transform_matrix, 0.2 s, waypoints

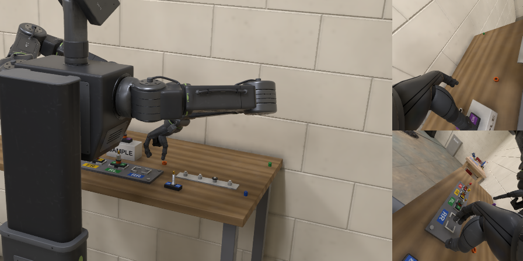R 359 -99 950, 0 0 -100, 8 100 0, 40, tips 13 13 105, 20 64 106, 5 66 106, -8 34 56, -18 32 50. L 503 54 1012, 0 0 -100, -87 50 0, 81, tips 12 10 103, 19 -86 105, 5 -89 105, -8 -33 55, -18 -33 50. Base. Camera -1072 -769 1567, 89 33 -31, 37 -93 5
right matrix: -0.997 0.082 0.003 0.359 0.082 0.997 0.004 -0.099 -0.003 0.004 -1.000 0.950; gripper: 0.040; thumb: 0.013 0.013 0.105; index: 0.020 0.064 0.106; middle: 0.005 0.066 0.106; ring: -0.008 0.034 0.056; little: -0.018 0.032 0.050
left matrix: -0.500 -0.866 0.002 0.503 -0.866 0.500 -0.004 0.054 0.002 -0.004 -1.000 1.012; gripper: 0.081; thumb: 0.012 0.010 0.103; index: 0.019 -0.086 0.105; middle: 0.005 -0.089 0.105; ring: -0.008 -0.033 0.055; little: -0.018 -0.033 0.050
base: 0.000 0.000 0.000

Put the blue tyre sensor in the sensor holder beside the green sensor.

right matrix: -0.996 0.093 0.001 0.333 0.093 0.996 0.000 -0.168 -0.001 0.000 -1.000 0.950; gripper: 0.067; thumb: 0.013 -0.001 0.104; index: 0.020 0.080 0.105; middle: 0.005 0.080 0.105
left matrix: -0.505 -0.863 0.003 0.503 -0.863 0.505 -0.002 0.053 0.000 -0.004 -1.000 1.012; index: 0.020 -0.089 0.104; middle: 0.005 -0.090 0.105; ring: -0.008 -0.034 0.055
base: 0.000 -0.001 0.000
